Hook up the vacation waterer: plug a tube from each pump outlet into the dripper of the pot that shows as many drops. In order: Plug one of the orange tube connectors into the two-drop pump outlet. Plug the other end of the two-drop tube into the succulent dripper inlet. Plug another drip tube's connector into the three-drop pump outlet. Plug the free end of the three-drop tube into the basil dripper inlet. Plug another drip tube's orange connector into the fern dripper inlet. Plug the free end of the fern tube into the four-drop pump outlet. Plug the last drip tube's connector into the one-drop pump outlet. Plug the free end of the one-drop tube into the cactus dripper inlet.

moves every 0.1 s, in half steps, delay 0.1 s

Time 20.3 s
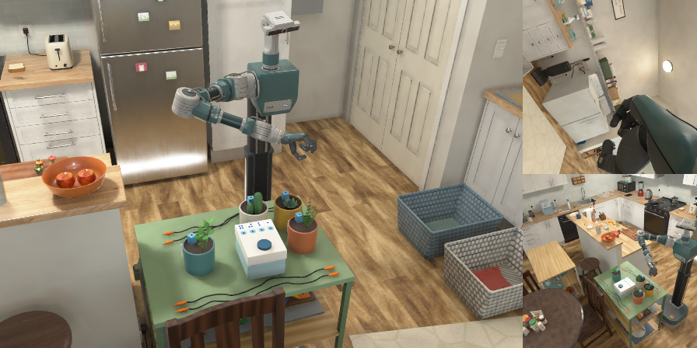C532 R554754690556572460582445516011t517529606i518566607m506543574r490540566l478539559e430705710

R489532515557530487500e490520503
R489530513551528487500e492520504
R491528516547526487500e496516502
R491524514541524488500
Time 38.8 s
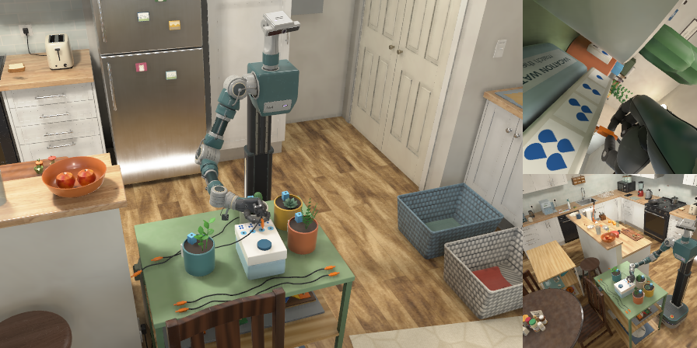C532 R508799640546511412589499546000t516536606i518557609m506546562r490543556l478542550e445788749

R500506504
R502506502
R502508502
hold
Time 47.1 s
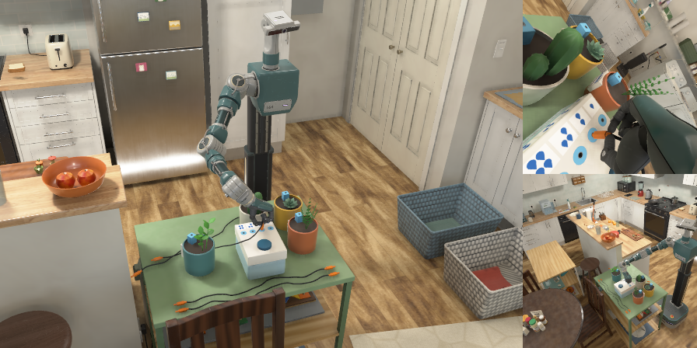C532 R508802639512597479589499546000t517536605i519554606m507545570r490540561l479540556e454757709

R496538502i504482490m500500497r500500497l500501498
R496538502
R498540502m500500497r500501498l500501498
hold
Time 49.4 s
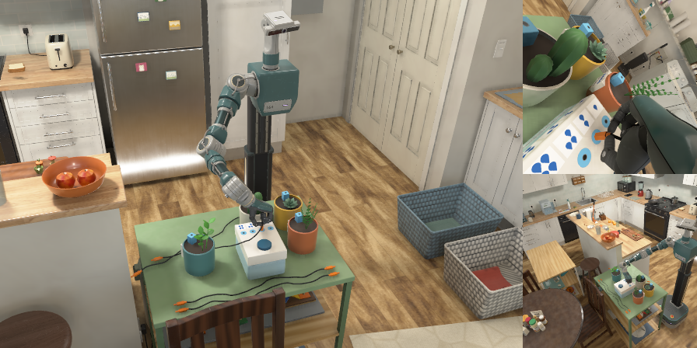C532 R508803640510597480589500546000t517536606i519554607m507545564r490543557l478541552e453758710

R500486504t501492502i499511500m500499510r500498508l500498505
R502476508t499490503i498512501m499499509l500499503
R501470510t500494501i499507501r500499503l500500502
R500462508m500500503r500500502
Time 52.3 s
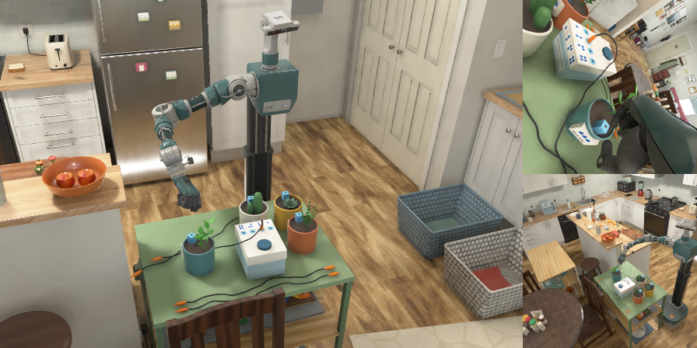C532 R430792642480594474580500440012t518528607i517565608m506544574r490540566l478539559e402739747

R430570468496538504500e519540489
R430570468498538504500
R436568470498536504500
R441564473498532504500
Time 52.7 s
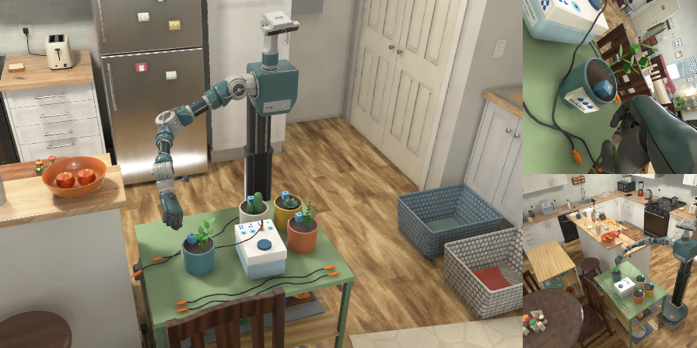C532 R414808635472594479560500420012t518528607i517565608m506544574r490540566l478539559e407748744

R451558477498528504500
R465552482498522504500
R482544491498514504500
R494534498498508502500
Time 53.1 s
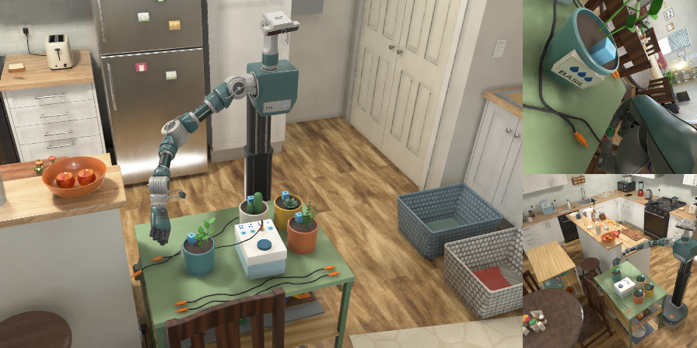C532 R405820630467593483546500411012t518528607i517565608m506544574r490540566l478539559e414755739

R500520502
R502504502500502500500
R504498502
hold
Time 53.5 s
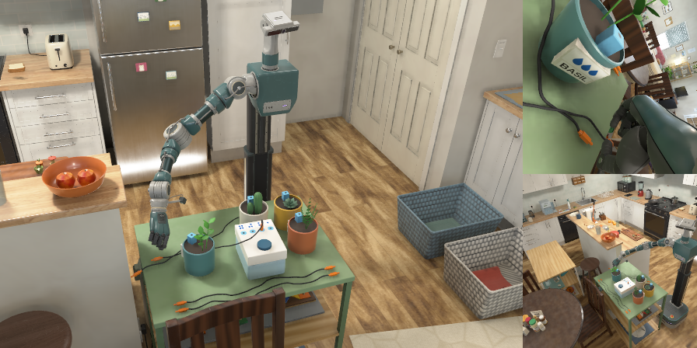C532 R404823630467593484544500410012t518528607i517565608m506544574r490540566l478539559e415757738

hold
hold
R502496504
R502494504
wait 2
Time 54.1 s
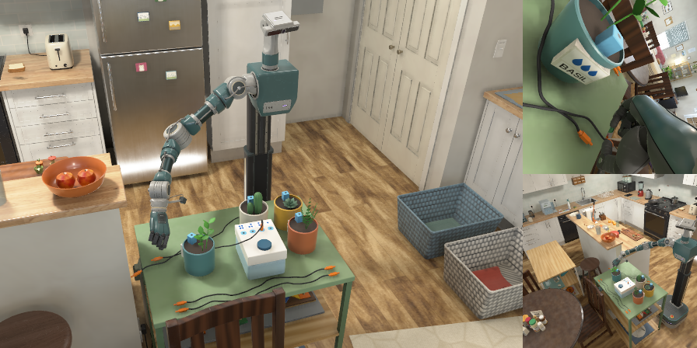C532 R404822630467593484544500410012t518528607i517565608m506544574r490540566l478539559e415757738

hold
R496508492495502510500t500502499i500499499
R487520479491504520500t500505498i501495498m500500498r500500498l501500499
R484528471489504523500t500502499i500498499m500500501r500500499l501500500
R482530469489504523500t500505498i501495498m500500498r500500498l501500498
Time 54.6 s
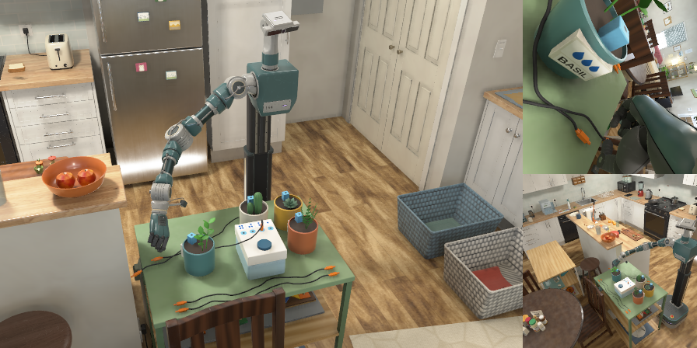C532 R402825627458589481542500409008t518531605i518563606m506544573r490540565l479539559e420760735

R482528471489504523500t500498501i500502501m500500501r500500501l500500501
R485526475491504522500m500500501
R491526483493504518500i499503502
R495526490495502512500
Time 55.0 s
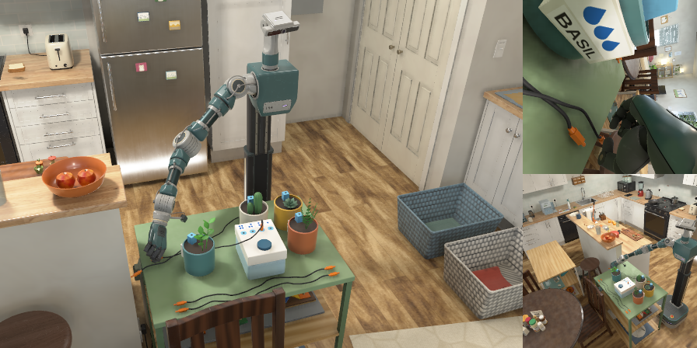C532 R397832619444579476540500408009t518530606i518564607m506543574r490540566l479539559e429763727

R500526498
R502520504498500502500
R504516506
R504512506
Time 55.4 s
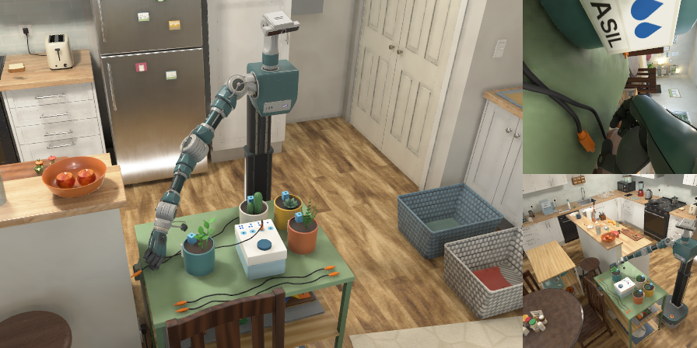C532 R396837618441577475539500408010t518529606i518565608m506543574r490540566l479539560e435763723

hold
hold
hold
hold
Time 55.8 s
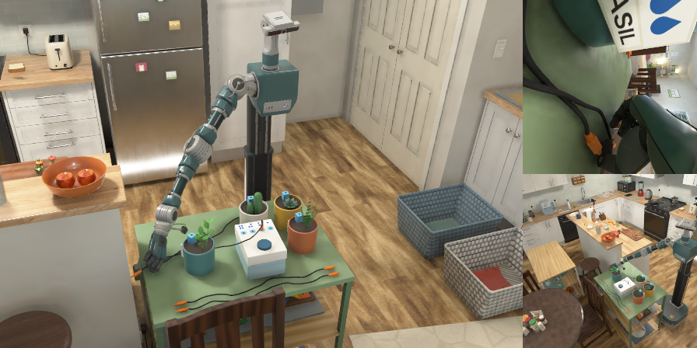C532 R396839617441577475539500408010t518529606i518565608m506543574r490540566l479539560e438762720

hold
R506496508
R506498508
R506498508
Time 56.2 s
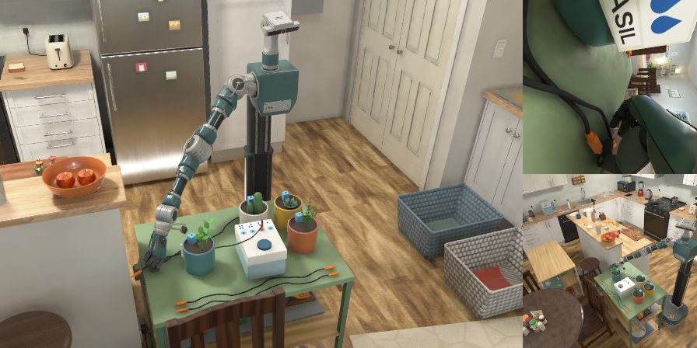C532 R396840618441577475539500408010t518529606i518565608m506543574r490540566l479539560e438762720

hold
hold
Rt500503500i500497500
Rt500505500i501495500
hold
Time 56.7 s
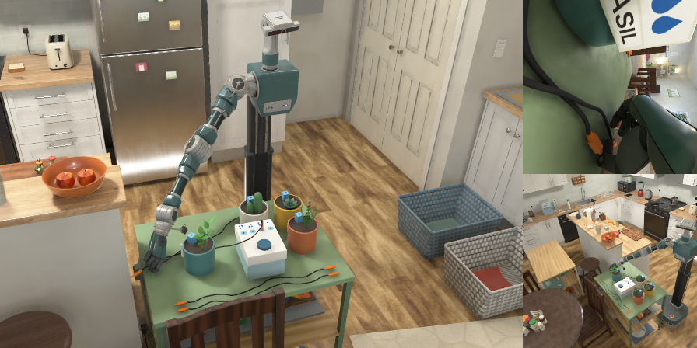C532 R396840618441577475539500408008t517530606i518564608m506543574r490540566l479539560e439762719

Ri501495500
Ri500495500
Rt500501500i500495500
Rt500502500i500495500
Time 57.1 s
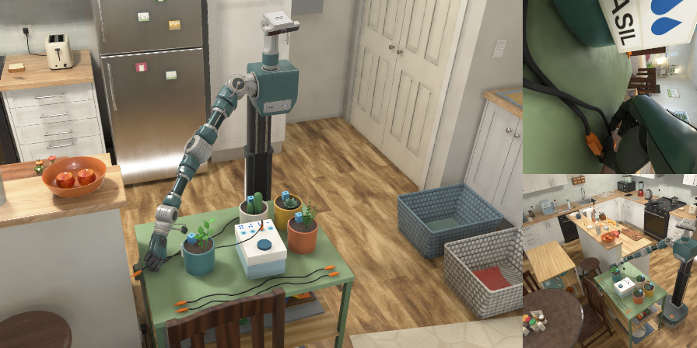C532 R396840617441577475539500408001t518534606i518558608m506543574r490540566l479539560e439762719

Rt500503500i501495500
Rt500503500i501495500
Rt500503500i501495500
Rt500503500
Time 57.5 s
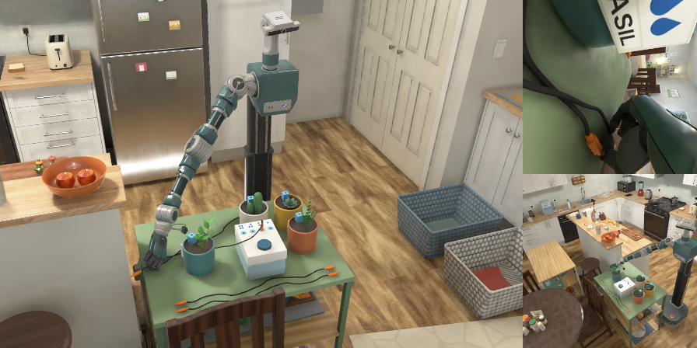C532 R396839617441577475539500408000t518537607i519554608m506543574r490540566l479539560e439762719

Rt500503500i501495499
Rt500505500
Rt500500499i500497499
Rt500504497i500495497m500500499r500500499l500500499
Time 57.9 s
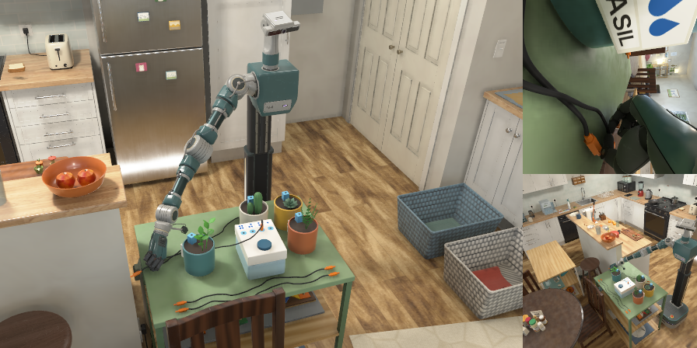C532 R396839617441577475539500408000t518538607i520553609m506543574r490540566l479539560e439762719

Rt500508495i501492495m500500497r500500497l500500497
Rt501511494i502490494l501500497
Rm500500497r500500497
Rm500500497r500500497l501501498
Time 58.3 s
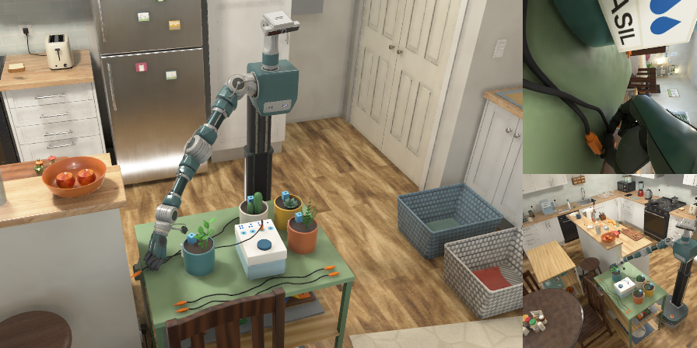C532 R396840618441577475539500408000t518538606i519552608m506543571r490540563l479539557e439762719

Rm500500497l501500498
Rm500500497r500500497l500500498
R504496508m500500497r500500497l500500498
R504484508m500500497l500500498
R505466510m500500497r500501497l500501498
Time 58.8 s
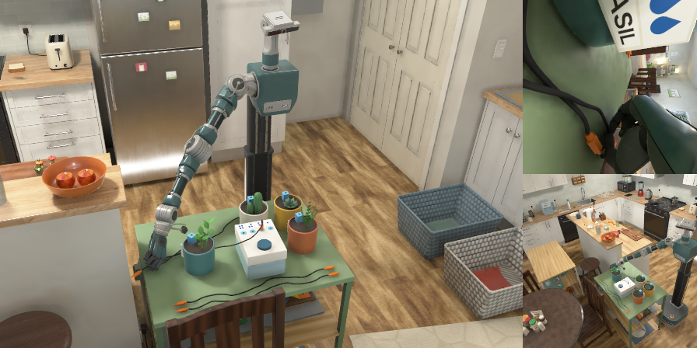C532 R396839618441577475539500408000t518538606i519552608m507544567r490540559l479540554e439762719

R505448516500502500500t500508496i501492496m500500497l500501498
R505438526500506500500t500505497i501495497
R499446548500512496500t500504498i501496498m500501498r499501499l500501499
R492460568500518494500t500505497i501495497
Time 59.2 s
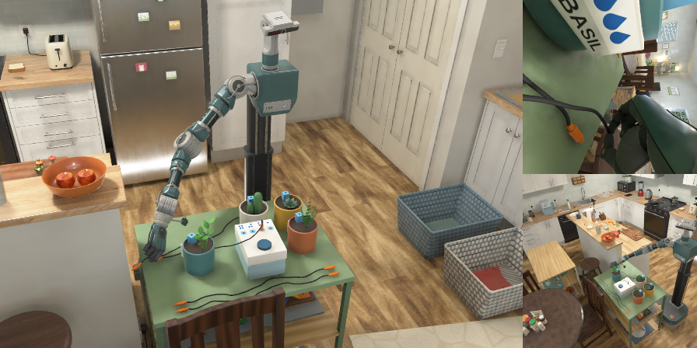C532 R396829621440577477536500407000t518538606i519552608m507544564r490541557l478541552e427763730

R488476579500522492500t500506497i501494497r499502499
R487490583502524492500t500507496i501493496
R488510577502522492500t500508496
R488528565500518494500t501509495i502492495
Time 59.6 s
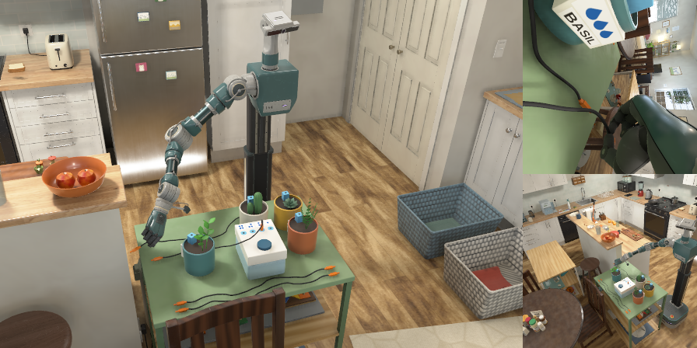C532 R393825639442580488521500402000t518538606i519552608m507545563r490543556l478542551e415763746

R494542542500510496500t500508496
R499548518t500505497i501495497l500500499
R502542504502502500500t500505498
R504530502
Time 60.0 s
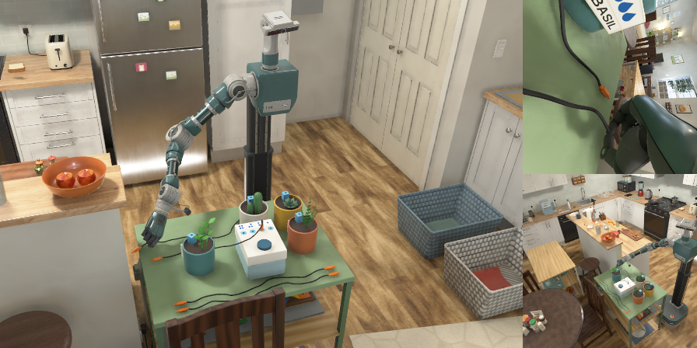C532 R391835646443582492514500401000t518538606i519552608m507545563r490543556l478542551e415767752

R502514504l501500501
hold
R502498504m500500501
hold
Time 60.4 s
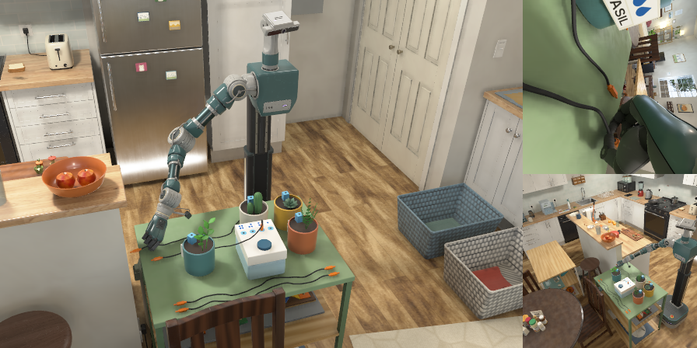C532 R391838646443582493514500401000t518538607i519552608m507545563r489543556l478542551e417769751

hold
hold
hold
Rt500504498i501497498m500500501r500499501
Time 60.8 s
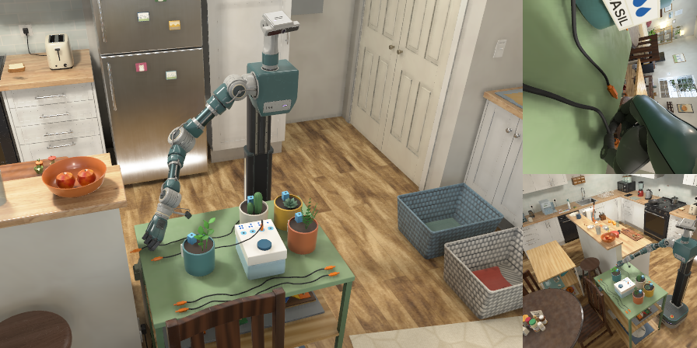C532 R391838646443582493514500401000t518538607i519552608m507545564r489543556l478542551e417769751

Rt500498499i500504499m500499505r501498503l500500502
Rt499493500i498511500r500498507l500499504
Rt499491501i498512500m500499509r500499504l501498507
Rt499491502i498510500m500500506r500500503
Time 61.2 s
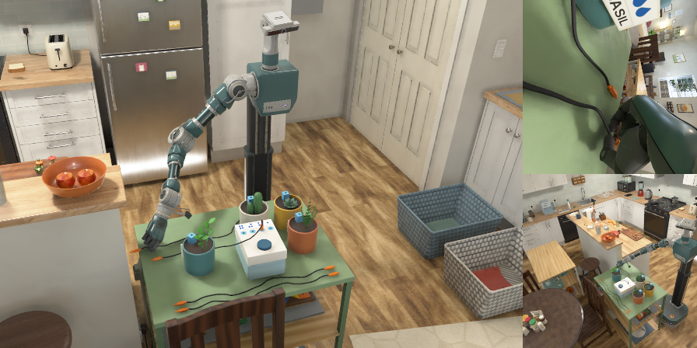C532 R391838646443582493514500401005t518532606i518561608m507543569r490541562l478540555e417769751

Rt500496500m500500502r500500502l500499503
Ri500501500m499500502l500500502
Rr500500502l500499501
Rm500500502r500500502
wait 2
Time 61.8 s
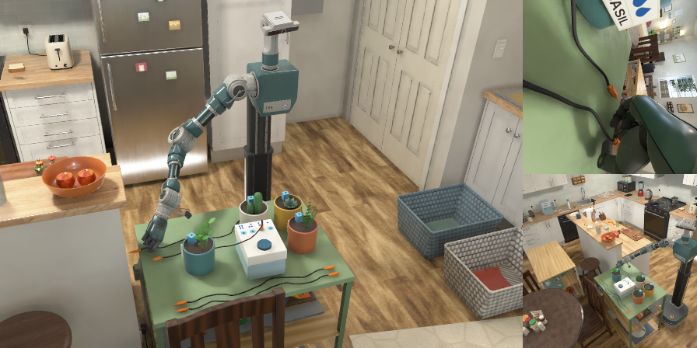C532 R391838646443582493514500401011t517528606i518566608m506543574r490541565l478539559e417769751

Rr500500501
R502492502498498500500
R502480502498496498500
R504466500500494494500
R508458494502490492500
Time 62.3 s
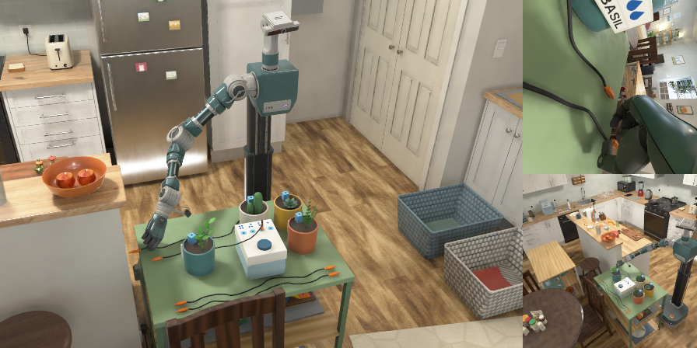C532 R391835646444582491516500401011t517528606i518566608m506543574r490541566l478539559e416768752

R517458487503486490500
R525458475503482486500
R532454468503480484500
R538448462505480484500
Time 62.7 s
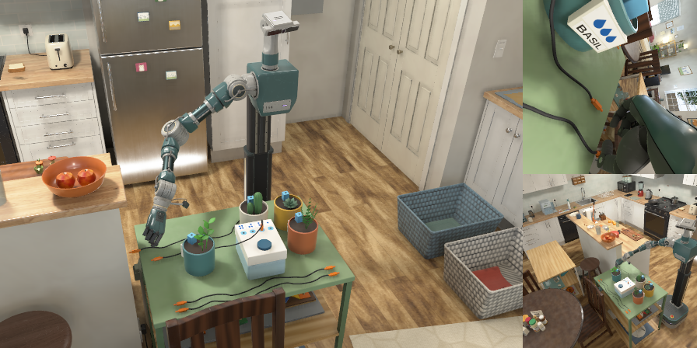C532 R396827641453587487527500404011t517528606i518566608m506543574r490541566l478539559e411760750

R540454462505482484500
R536470466505486486500
R527492475503488490500
R515514491
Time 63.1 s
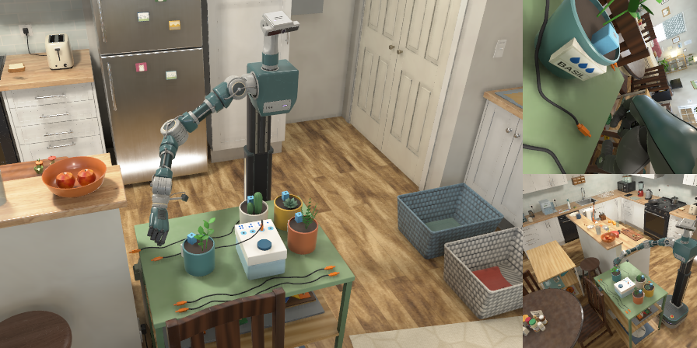C532 R404820632464592485539500408011t517528606i518566608m506543574r490541566l478539559e412755741

R504520502500498498500
R502510504
hold
hold
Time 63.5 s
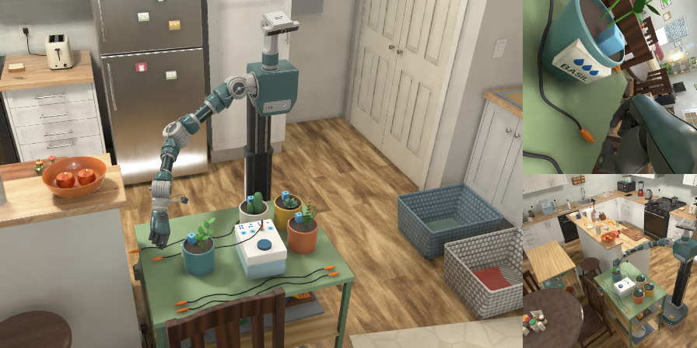C532 R404823632466593485540500409011t517528606i518566608m506543574r490541566l478539559e414756740

R500514502495500510500
R498532500491500522500
R500540498489500525500
R500536498489500523500
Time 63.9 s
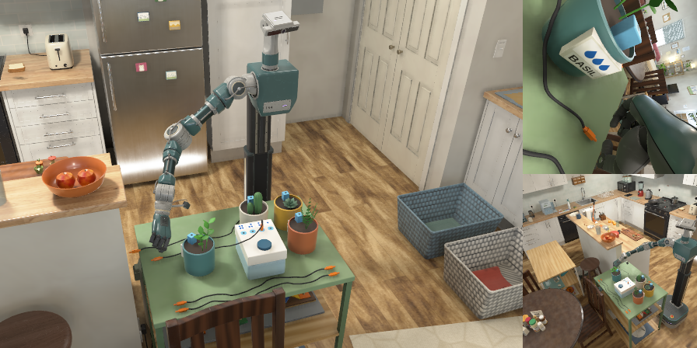C532 R403828631454587480540500409011t517528606i518566608m506543574r490541566l478539559e416760740

R502536500491500520500
R500536500493500516500
R500532502495500510500
R502524504
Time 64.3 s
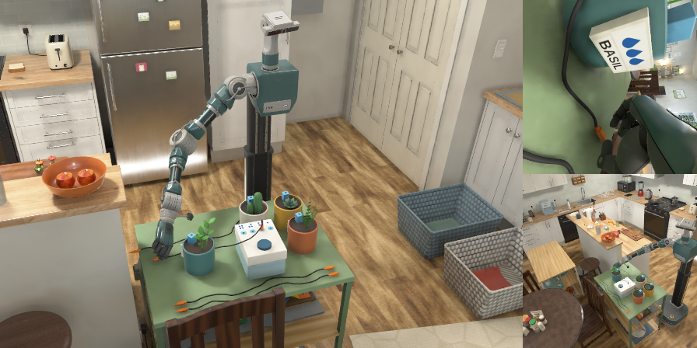C532 R403836630445580476541500409011t517528606i518566608m506543574r490541566l478539559e422767740

R504518504
R502514504
R502506502
hold
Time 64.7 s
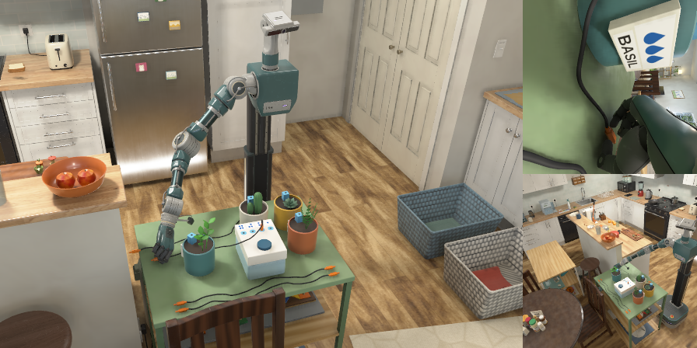C532 R403840630445580475541500409011t517528606i518565608m506543574r490541566l478539559e424768739

R504498504
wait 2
R500500502
R500502500
R500504502
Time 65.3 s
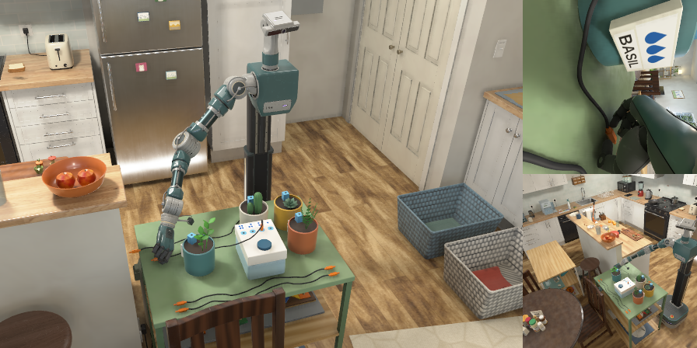C532 R402840629445580475541500409011t517528606i518565608m506543574r490541566l478539559e424768738

hold
R502502504
hold
Rt500502501i500498501
Rt500505501i500496501
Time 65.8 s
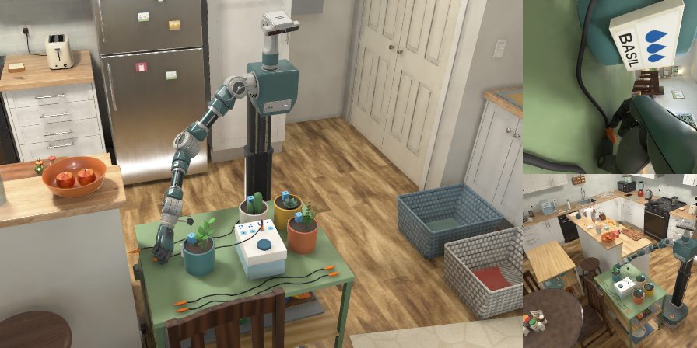C532 R402840629445580475541500409011t517529606i518565607m506543574r490541566l478539559e424768738

hold
Rt501504500i501495500
Ri501495500
Ri501495500
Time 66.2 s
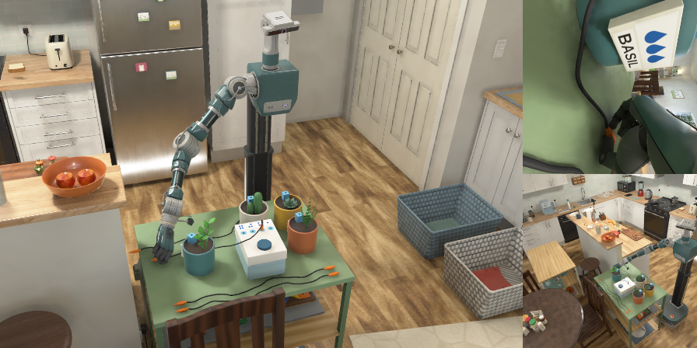C532 R403840629445580475541499409004t517533607i518561608m507543574r490541566l478539559e424768738

Rt500502500i500495500
Rt500499499i500499499
Rt501503498i501497498m500500497r500500498l500501498
Rt501506496i501494496r500500497l501500497
Rm500500497l501501497
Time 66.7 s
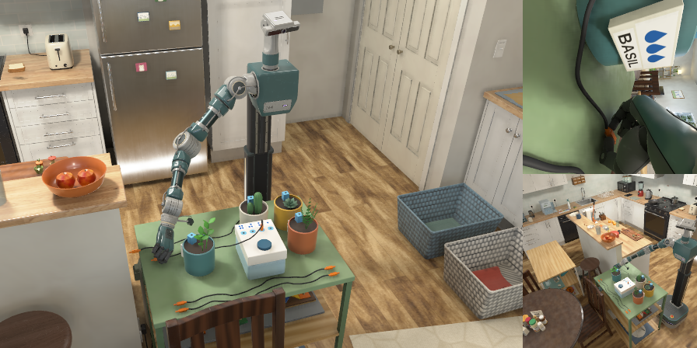C532 R402840629445580475541500409003t517533606i518559607m507543574r490541566l478539559e424768738

Rt501506497i501493497m500500497r500500497l501501497
Ri501493498m500500497r500500497
Rm500500497l500500498
Rm500500497r500500497l500500498
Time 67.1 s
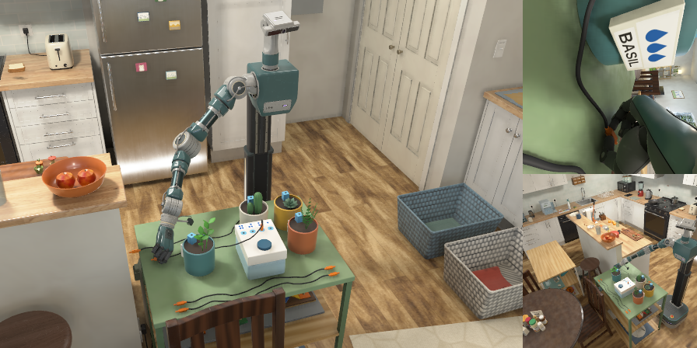C532 R402840629445580475541500409002t517534605i518559607m507543570r490541562l479540555e424768738

hold
Rm500500497r500501497l500501498
Rt501508496i502491496m500500497l500501498
R502490506502502496500t502517490i503483490m500501498l500501499
R502476506504502492500t504526483i506476482r500501499
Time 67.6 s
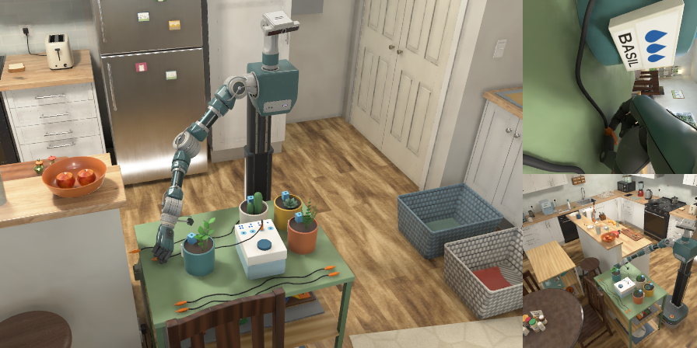C532 R402840629445580475541500409002t517534606i518558607m507543565r490541558l478541552e424768738

R501464510505504488500t504526482m500501499l500501499
R505462520507504482500t504523486i504479485m500501498r500501498
R510466535509504478500t503518490i504482489m500500497r500501498l500501498
R514470545509506474500t502514493i503486492m500501497
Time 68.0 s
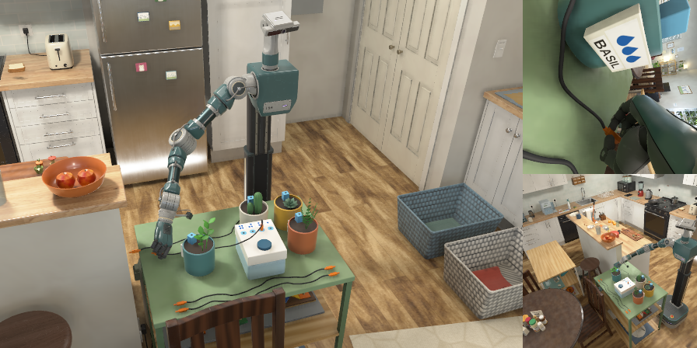C532 R403834631452585480538500408000t518536605i519557607m507545564r490542557l478542551e419763740

R517474555512508471500t501514493m500501499r499501499e456460530
R519474559512508467500t502517490i504483489
R529472564512506465500t502520488i504481487m500500501l500500501
R540470566512506465500t503522485i505479484
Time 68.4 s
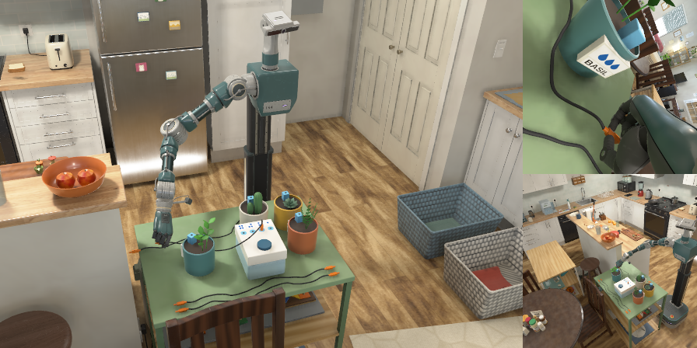C532 R407829642471595490533500406001t518536606i518557608m507546561r490543555l478542550e409755747

R552466567510508466500t503525483i506476481
R562462566510508466500t504527480i506475478
R570462566510508466500i506475479
R577462562510508468500e478456531
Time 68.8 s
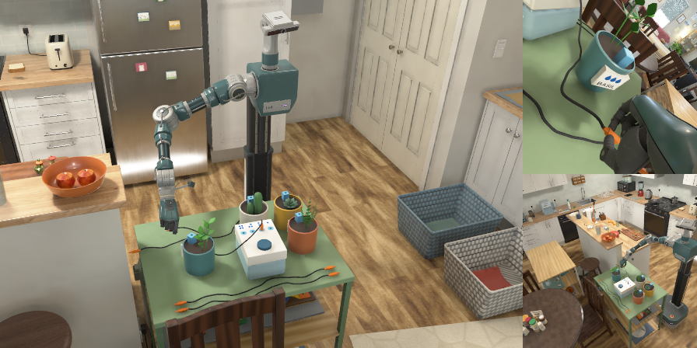C532 R418823657495600498528500404000t518536606i519557607m507545562r489543555l478542551e400742755

R579464560510506470500e487496545
R577464560508506470500
R577462560506506472500
R579462556506506472500
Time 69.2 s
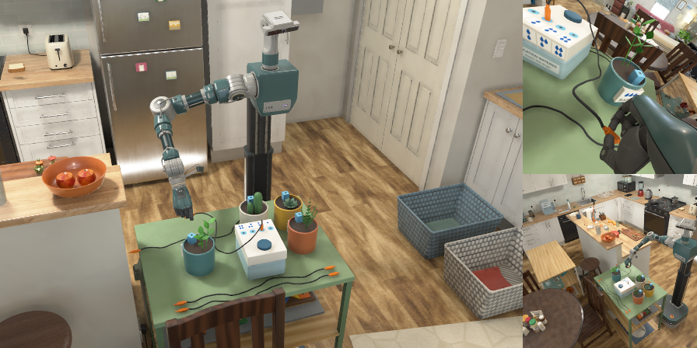C532 R436815670518598504523500403000t518537606i519557608m507545562r489543555l478542551e396738764

R583464555506506472500
R583466553505504474500
R583466553505504474500t503524484i506476481e504518534
R585466551505504474500t503524483
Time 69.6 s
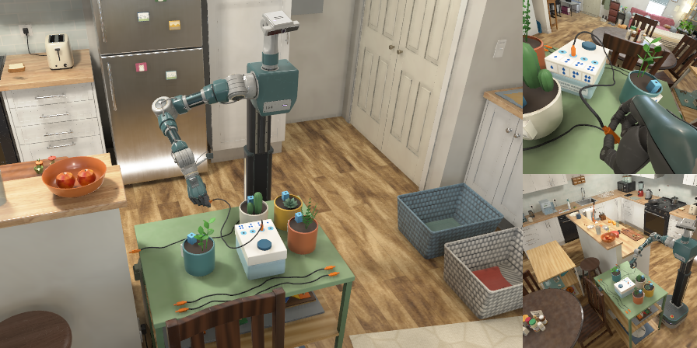C532 R454807682538592507519500402000t518537605i519557608m507545562r489543555l478542551e397743775

R585466551505504474500t502520487i505479484l501500500
R585466549503506474500t502519488i505480485
R588466547503506474500t501515492i504484489m500500499l500500499
R590466545503504474500t500513493i503485490
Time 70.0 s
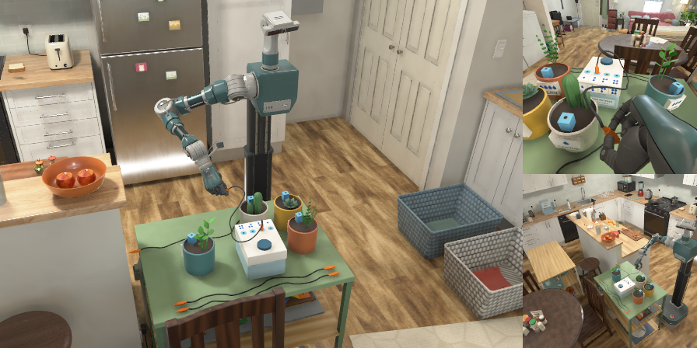C532 R473799693555583508515500401000t518536606i518557608m507545562r489543555l478543551e398748782

R590466539503504474500t500512494i503486491m499500500
R592468535503506476500m500500501l501500500
R595470527503504476500
R593472519501504478500l501499501
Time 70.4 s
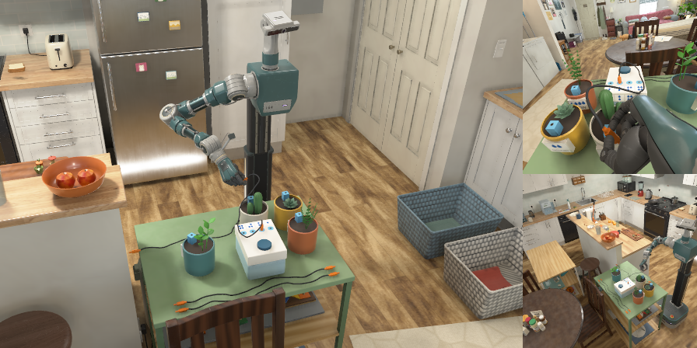C532 R495790702571570507510500401001t517535606i519557608m506545562r489543555l478543550e406762786

R588476505501504480500t501513493
R578482494501504484500
R565494492501502486500
R552506493501502488500
